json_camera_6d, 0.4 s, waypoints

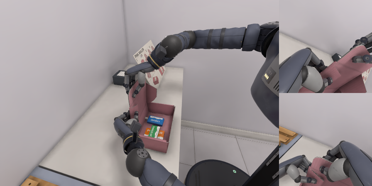R -30 4 519, -18 94 29, -95 -24 19, 0, tips 16 39 123, 22 51 125, 4 50 124, -12 50 122, -28 50 109. L -34 81 564, 34 -42 84, 94 16 -30, 2, tips 15 -27 123, 20 -44 124, 4 -44 124, -12 -45 120, -28 -48 108. Base. Camera 543, -4 -83 -56
{"right": {"position": [-0.030, 0.004, 0.519], "rotation": [-0.252, 0.243, -0.937, -0.952, -0.238, 0.194], "gripper": 0.000, "thumb": [0.016, 0.039, 0.123], "index": [0.022, 0.051, 0.125], "middle": [0.004, 0.050, 0.124], "ring": [-0.012, 0.050, 0.122], "little": [-0.028, 0.050, 0.109]}, "left": {"position": [-0.034, 0.081, 0.564], "rotation": [0.002, -0.892, -0.452, 0.940, 0.155, -0.303], "gripper": 0.002, "thumb": [0.015, -0.027, 0.123], "index": [0.020, -0.044, 0.124], "middle": [0.004, -0.044, 0.124], "ring": [-0.012, -0.045, 0.120], "little": [-0.028, -0.048, 0.108]}, "base": [0.000, 0.000, 0.000]}

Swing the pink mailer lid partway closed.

{"right": {"position": [-0.025, 0.006, 0.518], "rotation": [-0.169, 0.281, -0.945, -0.888, -0.459, 0.022], "gripper": 0.000, "thumb": [0.018, 0.065, 0.111], "index": [0.020, 0.035, 0.117], "middle": [0.005, 0.043, 0.120], "ring": [-0.012, 0.045, 0.120], "little": [-0.027, 0.049, 0.108]}, "left": {"position": [-0.035, 0.082, 0.564], "rotation": [0.002, -0.893, -0.450, 0.941, 0.154, -0.302], "gripper": 0.000, "thumb": [0.015, -0.054, 0.113], "index": [0.020, -0.035, 0.119], "middle": [0.006, -0.030, 0.114], "ring": [-0.011, -0.043, 0.119], "little": [-0.027, -0.048, 0.109]}, "base": [0.000, 0.000, 0.000]}
